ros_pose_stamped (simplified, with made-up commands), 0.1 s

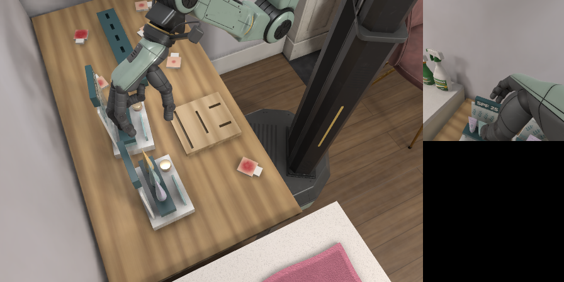R 418 428 335, -19 41 -89, 86 51 6, 65, tips 20 14 149, 31 98 150, 8 98 150, -13 48 80. Base. Camera 249 795 934, 5 -48 -88, -100 -10 0
pose: {position: {x: 0.4181, y: 0.4284, z: 0.3347}, orientation: {x: -0.473, y: -0.849, z: -0.138, w: 0.189}}
gripper: {position: 0.0653}
thumb: {thumb_x: 0.0195, thumb_y: 0.0138, thumb_z: 0.1487}
index: {index_x: 0.0308, index_y: 0.0981, index_z: 0.1500}
middle: {middle_x: 0.0081, middle_y: 0.0983, middle_z: 0.1501}
ring: {ring_x: -0.0133, ring_y: 0.0482, ring_z: 0.0797}
base: {forward: 0.0000, left: 0.0000, turn_left: 0.000}

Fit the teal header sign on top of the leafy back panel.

pose: {position: {x: 0.3939, y: 0.3968, z: 0.3366}, orientation: {x: -0.472, y: -0.850, z: -0.134, w: 0.192}}
thumb: {thumb_x: 0.0197, thumb_y: 0.0139, thumb_z: 0.1487}
index: {index_x: 0.0306, index_y: 0.0979, index_z: 0.1500}
middle: {middle_x: 0.0081, middle_y: 0.0984, middle_z: 0.1501}
ring: {ring_x: -0.0133, ring_y: 0.0482, ring_z: 0.0798}
base: {forward: -0.0001, left: 0.0000, turn_left: 0.000}
